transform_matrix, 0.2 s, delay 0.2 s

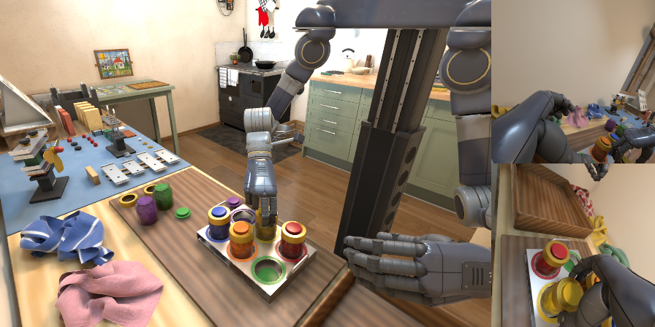R 411 -15 106, 1 1 -100, 56 83 2, 55, tips 14 10 125, 23 81 125, 6 80 125, -10 43 56, -22 42 51. L 436 252 237, 6 -92 -38, -95 6 -31, 76, tips 15 -1 124, 21 -92 125, 4 -93 125, -12 -92 121, -27 -94 107. Base. Camera 757 375 524, -52 -72 -47, -81 59 0
right matrix: -0.829 0.559 0.008 0.411 0.560 0.829 0.013 -0.015 0.001 0.015 -1.000 0.106; gripper: 0.055; thumb: 0.014 0.010 0.125; index: 0.023 0.081 0.125; middle: 0.006 0.080 0.125; ring: -0.010 0.043 0.056; little: -0.022 0.042 0.051
left matrix: -0.313 -0.948 0.065 0.436 -0.382 0.063 -0.922 0.252 0.869 -0.313 -0.382 0.237; gripper: 0.076; thumb: 0.015 -0.001 0.124; index: 0.021 -0.092 0.125; middle: 0.004 -0.093 0.125; ring: -0.012 -0.092 0.121; little: -0.027 -0.094 0.107
base: 0.000 0.000 0.000

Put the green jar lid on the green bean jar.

right matrix: -0.829 0.559 0.008 0.411 0.559 0.829 0.013 -0.015 0.000 0.015 -1.000 0.122; gripper: 0.060; thumb: 0.015 0.009 0.125; index: 0.023 0.084 0.125; middle: 0.006 0.084 0.125; ring: -0.010 0.041 0.060; little: -0.022 0.040 0.054
left matrix: -0.313 -0.948 0.065 0.435 -0.383 0.063 -0.922 0.252 0.869 -0.313 -0.382 0.237; thumb: 0.015 -0.002 0.124; index: 0.021 -0.092 0.126; little: -0.027 -0.094 0.108
